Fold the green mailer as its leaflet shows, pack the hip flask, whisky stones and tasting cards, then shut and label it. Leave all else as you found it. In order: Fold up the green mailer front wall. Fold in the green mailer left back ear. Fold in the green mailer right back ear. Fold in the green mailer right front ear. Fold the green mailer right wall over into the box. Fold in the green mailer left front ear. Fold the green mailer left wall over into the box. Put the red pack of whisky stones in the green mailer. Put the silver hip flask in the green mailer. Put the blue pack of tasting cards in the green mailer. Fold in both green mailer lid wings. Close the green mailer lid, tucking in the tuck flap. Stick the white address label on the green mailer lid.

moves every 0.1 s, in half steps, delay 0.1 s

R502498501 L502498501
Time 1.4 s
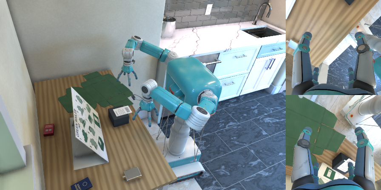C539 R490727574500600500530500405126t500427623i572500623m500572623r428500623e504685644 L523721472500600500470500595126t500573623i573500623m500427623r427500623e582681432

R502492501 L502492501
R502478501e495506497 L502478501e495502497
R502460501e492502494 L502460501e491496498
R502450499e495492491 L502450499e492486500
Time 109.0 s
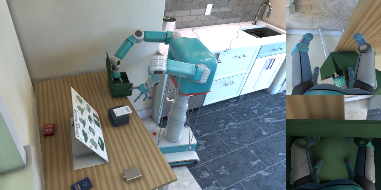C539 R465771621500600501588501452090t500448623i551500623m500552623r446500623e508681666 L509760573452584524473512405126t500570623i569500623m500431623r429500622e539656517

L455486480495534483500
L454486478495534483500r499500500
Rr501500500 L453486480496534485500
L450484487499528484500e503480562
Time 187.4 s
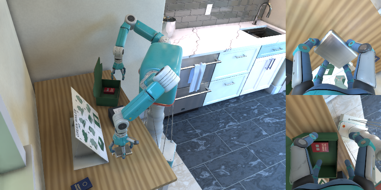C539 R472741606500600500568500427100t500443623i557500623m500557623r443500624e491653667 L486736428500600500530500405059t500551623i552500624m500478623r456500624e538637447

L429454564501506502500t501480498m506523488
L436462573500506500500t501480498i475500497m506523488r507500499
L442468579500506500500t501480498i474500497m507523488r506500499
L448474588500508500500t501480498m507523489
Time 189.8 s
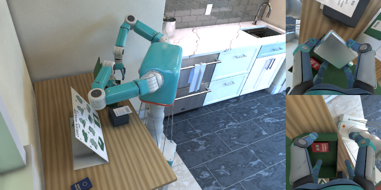C539 R472741606500600500568500427100t500443623i557500623m500557623r443500624e491653667 L461739552500600500502500400059t500551623i552500623m500478623r455500624e453695480

L472528596500506500500t501480498i476499497m507523488r505499500
L471536586501506502500t501480498i475499497m507523488r505499500
L475546572501506502500t501480498i474499497m507523489r505499500
L488534543t501480498i474499497m507523489r505499500
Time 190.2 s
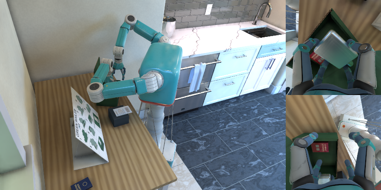C539 R472741606500600500568500427100t500443623i557500623m500557623r443500624e491653667 L454748570500600500497500400059t500551623i552500623m500478623r455500624e450701498

L496512516t501480498i475499497m507523488r505499499
Lt501480498i475499497m507523488r505499499
Lt501480498i475499497m507523488r505499499
Lt501480498i475499497m507523488r504499500
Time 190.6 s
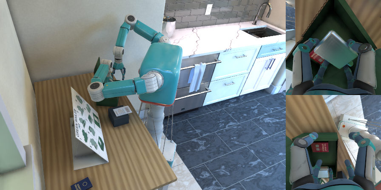C539 R472741606500600500568500427100t500443623i557500623m500557623r443500624e491653667 L454750572500600500497500400059t500551623i552500623m500478623r455500624e450702500

Lt501480498i475499497m507522489r504499500
Lt501480498i475499497m507522489r505499500
L504496499t501480498i474499497m507523489r505499500
Lt501480498i474499497m507523488r505499500
Lt501480498i475499497m507523489r505499500
Lt501480498i475499497m507522489r505499500
Lt501480498i475499497m507522489r505499500
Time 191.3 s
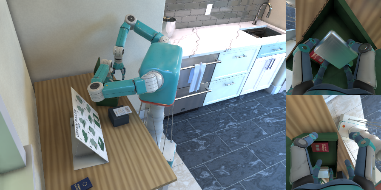C539 R472741606500600500568500427100t500443623i557500623m500557623r443500624e491653667 L454750572500600500497500400059t500551623i552500623m500478623r455500624e450702500

L502506499t501480498i475499497m507523489r505499500
L502528499t501480498i475499497m507523489r505499500
L502548499t501480498i475499497m507523489r505499500
L501558498t501480498i475499497m507523489r505499500
L501554498499500498500t501480498i475499497m507523489r505499500
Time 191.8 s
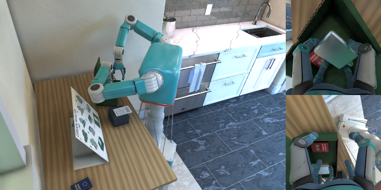C539 R472741606500600500568500427100t500443623i557500623m500557623r443500624e491653667 L454756572500600500497500400059t500551623i552500623m500478623r455500624e451705500

L499546498t501480498i475499497m507523489r505499500
L502536499t501480498i475499497m507523488r505499499
L502526499t501480498i475499497m507523488r505499499
L502516499t501480498i475499497m507523489r505499500
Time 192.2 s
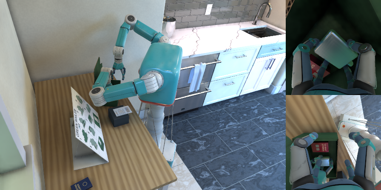C539 R472741606500600500568500427100t500443623i557500623m500557623r443500624e491653667 L454767572501600500497500400059t500551623i552500623m500478623r455500624e452711500

Lt501480498i475499497m507522489r504499500
L502500499t501480498i475499497m507522489r504499500
Lt501480498i475499497m507523489r505499500
L502496499t501480498i475499497m507523489r505499500
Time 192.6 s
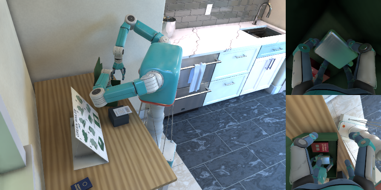C539 R472741606500600500568500427100t500443623i557500623m500557623r443500624e491653667 L454769572500600500497500400059t500551623i552500623m500478623r455500624e453712500

Lt500509500i506500500m500495500r495500500
Lt500511499i508500500m500496500r492500500
Lt500514497i509500499m500496499r490500499
Lt500509498m500495499r495500499
Lt500499500i501500499m500497500r501500499
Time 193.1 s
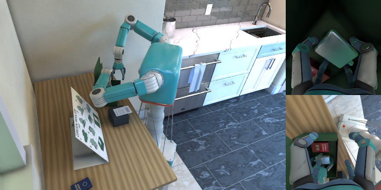C539 R472741606500600500568500427100t500443623i557500623m500557623r443500624e491653667 L454769572501600500497500400075t500563622i559500623m500475623r447500624e453712500

Lt500494502i498500500
Lt500493502r503500500
Lt500495501
hold
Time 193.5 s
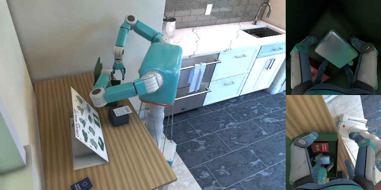C539 R472741606500600500568500427100t500443623i557500623m500557623r443500624e491653667 L454769572501600500497500400073t500559623i559500623m500472623r449500623e453712500

hold
L502468499
L502438499
L500424500
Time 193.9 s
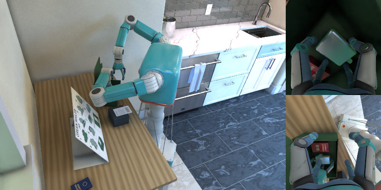C539 R472741606500600500568500427100t500443623i557500623m500557623r443500624e491653667 L454765572500600500497500400071t500557623i558500623m500472623r450500623e452711500

L500430500
L502456499
hold
L502496499
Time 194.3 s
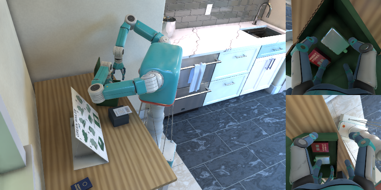C539 R472741606500600500568500427100t500443623i557500623m500557623r443500624e491653667 L454754572501600500497500400071t500557623i558500623m500472623r450500623e450704500

hold
L502492499t500496500i495500500m500481501r497500500
L504460491t500501500i499500500m500471500r493500500
L506428477t500501500
L520432448i501500500
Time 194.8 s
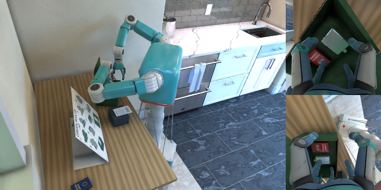C539 R472741606500600500568500427100t500443623i557500623m500557623r443500624e491653667 L454750571501600500497500400083t500555623i556500623m500458624r447500623e450703499

L532456418500502500500m500494499
L536470400
L532472397500502500500
L523470400500502500500
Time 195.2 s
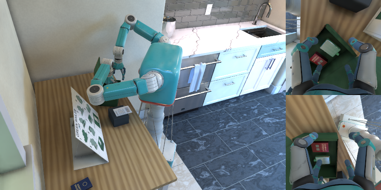C539 R472741606500600500568500427100t500443623i557500623m500557623r443500624e491653668 L459740556500600500496500400099t500557623i556500623m500444623r443500623e452697484

L514470398500504500500
L503470397
L493470398498502499500
L486472400
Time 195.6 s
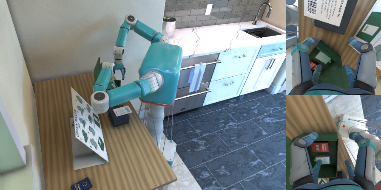C539 R472741606500600500568500427100t500443623i557500623m500557623r443500624e491653668 L462733531500600501494501400099t500557623i556500623m500444623r443500623e466688456

L481472399499502498500
L479470398
L479470398500502500500
L483472399
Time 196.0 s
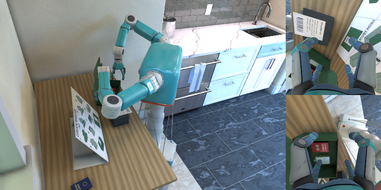C539 R472741606500600500568500427100t500443623i557500623m500557623r443500624e491653668 L458728512501600500493500400099t500557623i556500623m500444623r443500623e480679443

L489476397500502500500
L498482394500502500500
L509490393500502500500
L520498396500502500500e598420509
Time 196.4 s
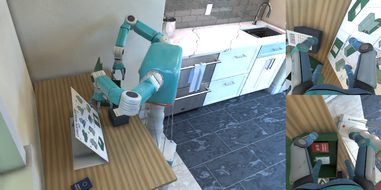C539 R472741606500600500568500427100t500443623i557500623m500557623r443500624e491653668 L455724489501600500491500400099t500557623i556500623m500444623r443500623e503663435

L529504398500504500500e590434516
L534508401
L537512400
L540514401500502500500
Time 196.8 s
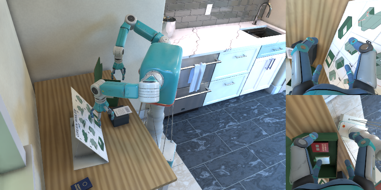C539 R472741606500600500568500427100t500443623i557500623m500557623r443500624e491654668 L460725467500600500489500401099t500557623i556500623m500444623r443500623e523648438

L540514403
L540514403500502500500
L540512401500504500500
L539512399
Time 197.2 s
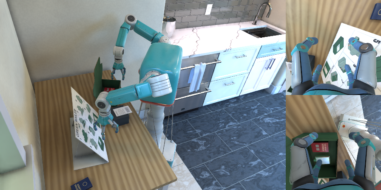C539 R472741606500600500568500427100t500443623i557500623m500557623r443500624e491653667 L469728446500600500488500401099t500557623i556500623m500444623r443500623e533642442

L536514402
L527518400499502502500
L516520397499504502500
L492524400498504501500
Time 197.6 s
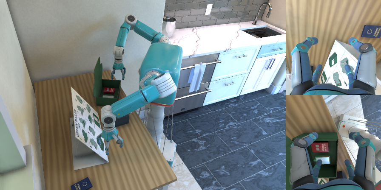C539 R472741606500600500568500427100t500443623i557500623m500557623r443500624e491653668 L476732424500600500487500401099t500557623i556500623m500444623r443500623e537643442

L467528409496504501500
L444530423495504504500
L427528434495502506500
L415528444495502506500
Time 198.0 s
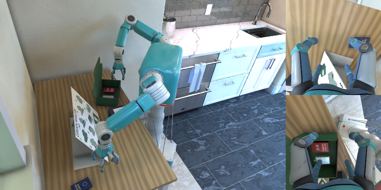C539 R472741606500600500568500427100t500443623i557500623m500557623r443500624e491653668 L470738404498600498484498401099t500557623i556500623m500444623r443500623e527651436

L411528451493502504500
L410534455493502504500
L416544462495502504500
L437566477497500503500
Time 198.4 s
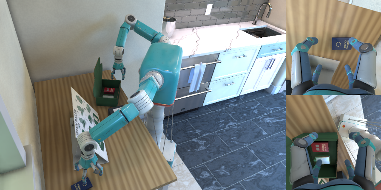C539 R472741606500600500568500427100t500443623i557500623m500557623r443500624e491653668 L451745393496600495482494402099t500557623i556500623m500444623r443500623e509664433

L460580493497500503500
L483556499
hold
hold
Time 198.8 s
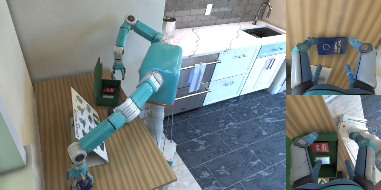C539 R472741606500600500568500427100t500443623i557500623m500557623r443500624e491653668 L441759390494600494482493402099t500557623i556500623m500444623r443500623e497677434

L502496499
L502500499t500503500i503500500m500497500r497500500
L505512496503502497500t500504500i504500500m500496500r496500500
L508522493509502495500m500496500
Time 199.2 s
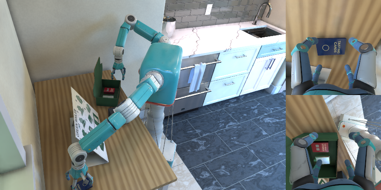C539 R472741606500600500568500427100t500443623i557500623m500557623r443500624e491653667 L441759390494600493482492402100t500557623i557500623m500443623r443500623e497676434

L505530494507502496500
L503532497503500497500
L502532499
L502530499
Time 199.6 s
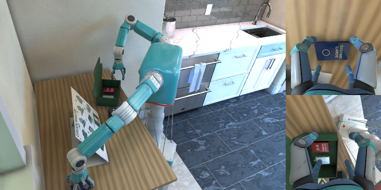C539 R472741606500600500568500427100t500443623i557500623m500557623r443500624e491653667 L442766389497600498481497402107t500560623i560500623m500440623r440500623e493685435

L502518499
L502504499
hold
hold
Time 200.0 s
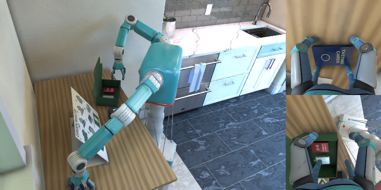C539 R472741606500600500568500427100t500443623i557500623m500557623r443500624e491653667 L442770389497600498481497402108t500560623i560500623m500439623r440500623e492686435

hold
hold
L500498500
hold
L500500500
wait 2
Lt500494500i495500500m500505500r505500500
hold
Li494500500m500506500
Li494500500m500506500r505500500
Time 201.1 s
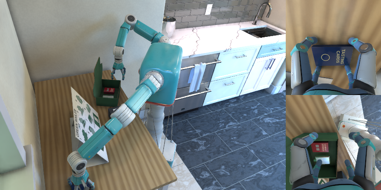C539 R472741606500600500568500427100t500443623i557500623m500557623r443500624e491653667 L442770389497600498481497402098t500555623i556500623m500443623r445500623e492687435

Li494500500m500506500r505500500
Lt500499500i494500501m500506501r505500500
Lt500498500i494500501m500507501r505500500
Lt500497500i494500501r505500500
Lt500497500i495500500r505500500
Lt500497500i495500500m500505500r505500500
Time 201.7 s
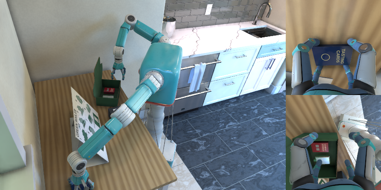C539 R472741606500600500568500427100t500443623i557500623m500557623r443500624e491653667 L442770390497600498481497402091t500553623i552500623m500448623r450500623e492687435

Lt500497500i495500500m500505500r501500500
Lt500502500i495500500
Lt500500501i499500500m500501500r501500500
Lt500495500i492500500m500508500r509500500
Lt500489499i485500499m500515499r516500498
Lt500486499i480500498m500520498r519500497
Lt500488499
hold
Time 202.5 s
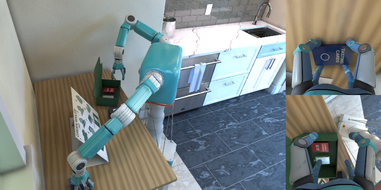C539 R472741606500600500568500427100t500443623i557500623m500557623r443500624e491653667 L442770389497600498481497402083t500549623i548500623m500452623r455500623e492687435

hold
L512458497
L526416495500502500500
L548404507500504500500
L566420527502506499500
